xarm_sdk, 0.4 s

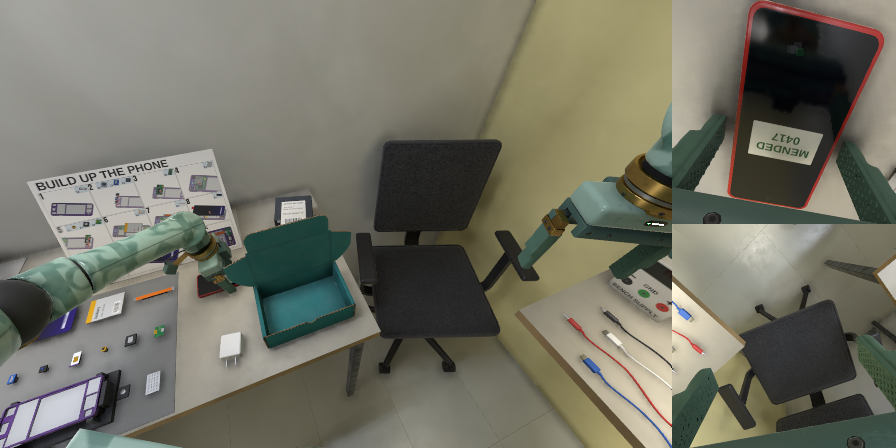R 377 -282 352, 4 0 -100, 1 100 0, 110. L 494 364 14, 9 -15 -98, 87 50 0, 88. Base. Camera 123 11 649, 69 9 -72, 13 -99 0
right.set_servo_cartesian([377.5, -282.4, 351.8, 179.9, 2.0, 179.6])
right.set_gripper_position(850)
left.set_servo_cartesian([493.9, 364.2, 14.3, 179.8, 10.3, 119.9])
left.set_gripper_position(680)
base.move(0.0, 0.0, 0.0)

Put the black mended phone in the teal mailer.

right.set_servo_cartesian([377.3, -282.2, 351.9, 179.9, 2.0, 179.6])
left.set_servo_cartesian([493.5, 365.0, 14.6, 179.7, 10.3, 119.9])
left.set_gripper_position(611)
